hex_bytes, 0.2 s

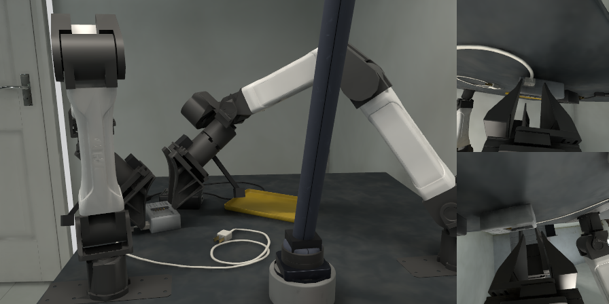R -119 301 853, -72 63 -29, 38 1 -93, 31. L -199 338 841, 59 76 27, -40 -2 92, 39. Camera 363, 0 22 98, 100 2 0

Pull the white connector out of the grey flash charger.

8048158BD8067E87DB9577FA7F08678167FB8087AC
